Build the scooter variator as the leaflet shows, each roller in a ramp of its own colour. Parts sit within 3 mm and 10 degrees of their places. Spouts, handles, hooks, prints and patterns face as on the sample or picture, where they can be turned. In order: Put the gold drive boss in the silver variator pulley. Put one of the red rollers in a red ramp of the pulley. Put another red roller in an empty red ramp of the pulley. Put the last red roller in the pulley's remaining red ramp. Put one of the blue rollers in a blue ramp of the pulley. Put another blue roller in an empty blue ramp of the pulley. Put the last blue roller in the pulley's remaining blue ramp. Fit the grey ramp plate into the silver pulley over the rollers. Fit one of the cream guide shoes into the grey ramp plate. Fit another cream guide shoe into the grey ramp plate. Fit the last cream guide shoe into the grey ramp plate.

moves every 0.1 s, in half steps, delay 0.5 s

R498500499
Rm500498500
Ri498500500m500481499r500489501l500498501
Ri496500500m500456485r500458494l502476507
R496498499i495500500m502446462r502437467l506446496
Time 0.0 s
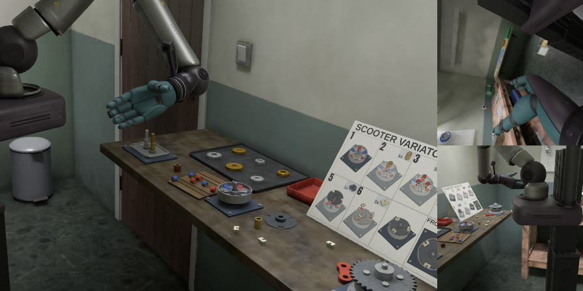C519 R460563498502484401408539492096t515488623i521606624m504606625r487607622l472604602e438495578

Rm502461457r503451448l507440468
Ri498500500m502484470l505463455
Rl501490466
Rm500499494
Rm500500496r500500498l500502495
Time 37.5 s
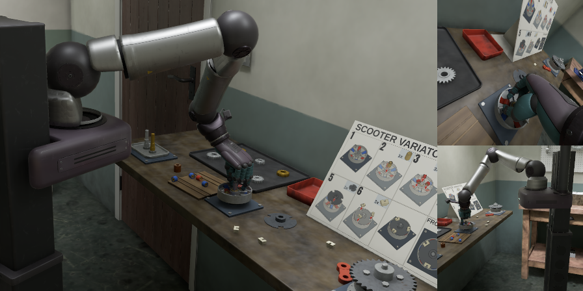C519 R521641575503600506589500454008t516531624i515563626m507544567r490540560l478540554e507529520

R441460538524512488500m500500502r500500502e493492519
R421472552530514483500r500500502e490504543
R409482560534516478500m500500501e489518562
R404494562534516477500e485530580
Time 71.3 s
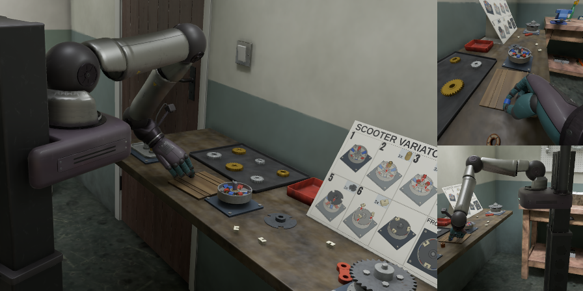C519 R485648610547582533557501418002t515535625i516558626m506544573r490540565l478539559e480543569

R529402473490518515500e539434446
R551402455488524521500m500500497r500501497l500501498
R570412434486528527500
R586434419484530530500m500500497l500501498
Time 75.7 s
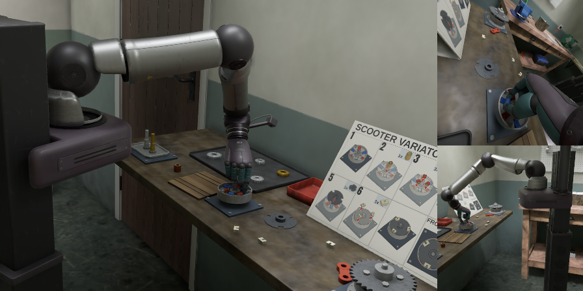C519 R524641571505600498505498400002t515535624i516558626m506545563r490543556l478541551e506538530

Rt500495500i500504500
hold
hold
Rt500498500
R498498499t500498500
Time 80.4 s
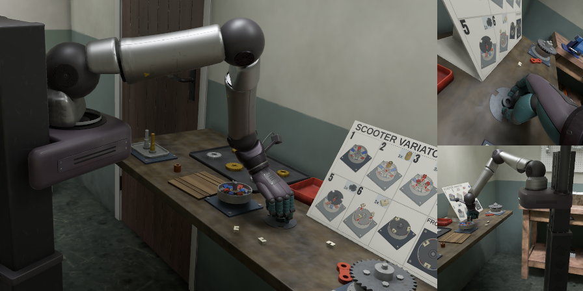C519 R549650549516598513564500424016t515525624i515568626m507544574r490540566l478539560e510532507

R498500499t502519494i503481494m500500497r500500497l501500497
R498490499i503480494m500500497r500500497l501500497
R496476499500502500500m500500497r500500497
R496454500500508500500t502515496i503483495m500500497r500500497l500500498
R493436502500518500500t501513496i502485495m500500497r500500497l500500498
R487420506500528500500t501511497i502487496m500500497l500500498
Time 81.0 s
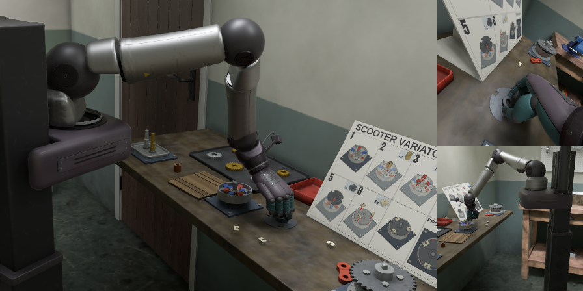C519 R549650549516598513564500424011t515528624i515565625m507544572r490540564l479540558e510532507

R481410512500538500500t501514496i502486495m500500497r500501497l500501498
R471410521500544500500t502517495i503485495m500500497l500501498e486460514
R459416529500546500500t502518495i503483495m500500497
R445432537500548500500t502519494i503482494m500501498r500501499l500501499
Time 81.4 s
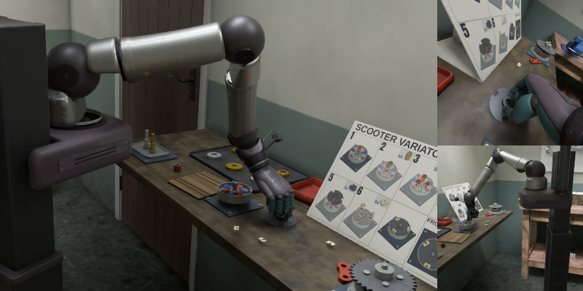C519 R549647549516598513564500423011t515528624i515565626m507544569r490540561l479540555e509530506

R437446543500548500500
R429466548500550500500r500501499
R425478553500550500500
R421490556499550502500
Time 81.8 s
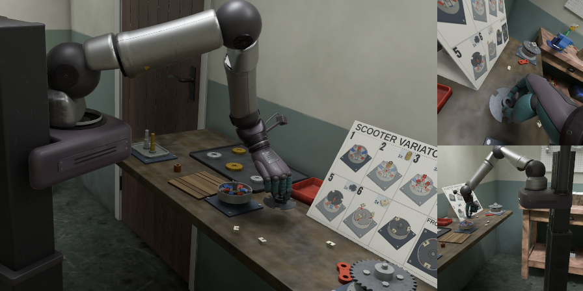C519 R546635550518598510549500413012t515528624i515564625m507544565r490541557l478540552e507522507

R419496557499548502500r499501499
R420502553499544502500
R426508549500540500500e498536551
R443516538500532500500
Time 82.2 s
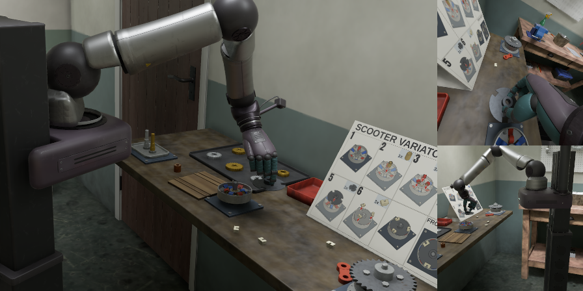C519 R538626556520598506524500403012t515528624i515564625m507545563r490542556l478541551e506520513

R460520528500524500500
R477516515
hold
hold
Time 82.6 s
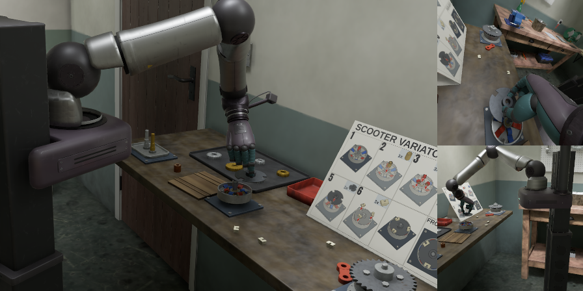C519 R527625564521598501501500400012t515528624i515564625m507545563r490542556l478541551e505523523

R496500499
hold
hold
hold
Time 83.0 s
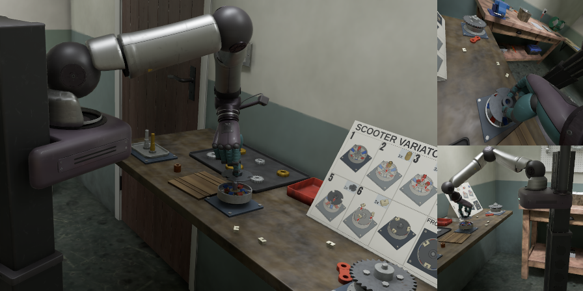C519 R518628570520598496483500401012t515528624i515564625m507545563r490543556l478541551e505528528

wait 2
R501506498499502502500
R501516498499504502500
R501524498
R499524497499504502500
R499522497
R499520497
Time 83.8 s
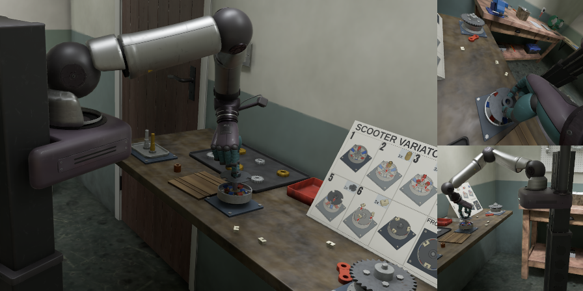C519 R518628570520598496482500402012t515528624i515564625m507545563r490543556l478541551e505529528

R499520497
R498520499
R498520499
R498518499
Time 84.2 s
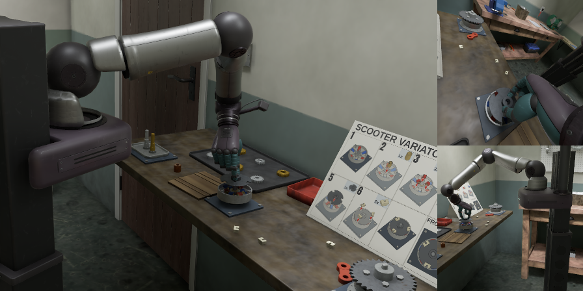C519 R518632570519598496481499402012t515528624i515564625m507545563r490543556l478541551e505531529

R501512498
hold
R498502499
hold
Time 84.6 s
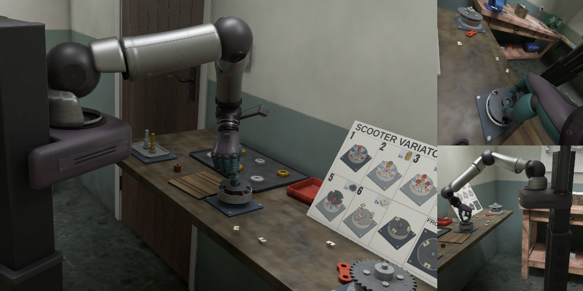C519 R518635570519598495480499402012t515528624i515564625m507545563r490543556l478541551e506534530

hold
hold
Rt502514496i502486496
Rt501505499i501495499
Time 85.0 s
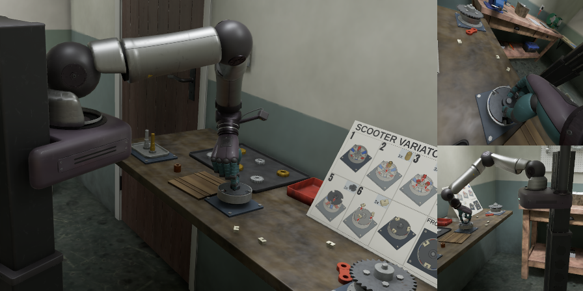C519 R518638570519598495480499402012t515528624i515565625m507545563r490543556l478541551e506536531

Rt500499500i500501500
Rt500497500i500503500
Rt500495500i500504500
Rt500494500i500506500m500499505r500500503l500499502
Rt500496500m500499506r500499503l501498505
R499500497i500502500m499500506r500498507l500499504
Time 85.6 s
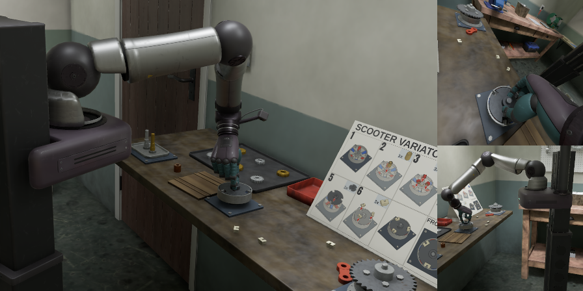C519 R518638570519598495480499402013t515527624i515566626m507545563r490543556l478541551e506536531

R499498497m499500506r500499503
R499488497m500500505r500500502l500500502
R499474497m500499503r500500502
R498460489501500496500m500500502l501500502
R496452475500498494500r500500502
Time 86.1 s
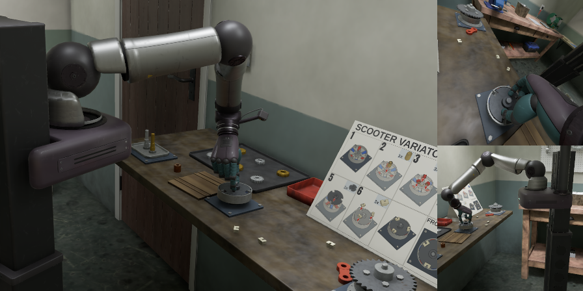C519 R518638570519598495480499402022t515521624i515572626m507544567r490542558l478540553e506536531

R491456445499498487500r500500502l501500502
R485464415497496480500r500500502
R481478386495494474500e498442442
R476492369494494470500l500499501e498450442
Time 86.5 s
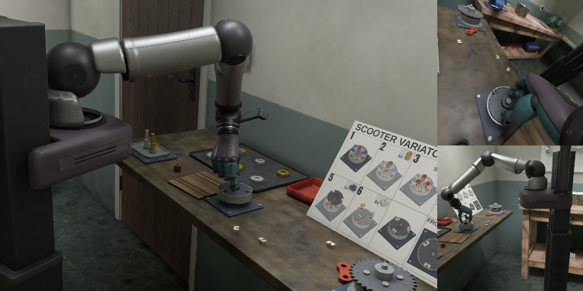C519 R518637570519598495480499402022t515521624i515573626m506543573r490541562l478540557e506535530

R477512363495494468500e499466451
R476532369495494468500e502486467
R481554392496494471500e506514489
R483570421496496475500e512540509
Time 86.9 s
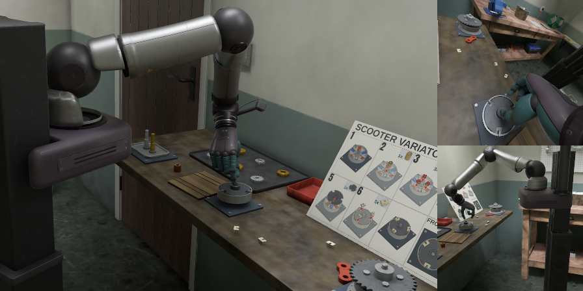C519 R517631566523597495481500402022t515521624i515572626m506544574r490541565l479540559e505527525

R489568451496498482500e514552520
R493556474499498487500
R496536488
R496518494
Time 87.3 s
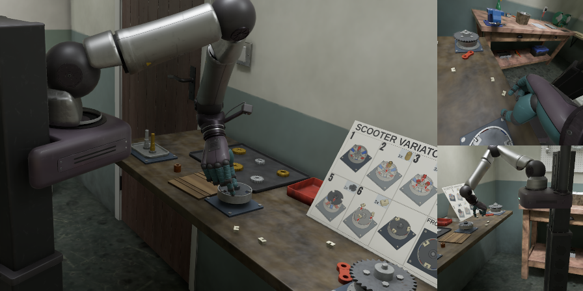C519 R515630546539592494484500401022t515521624i515572626m506544574r490541566l478539560e505520517

hold
hold
hold
hold
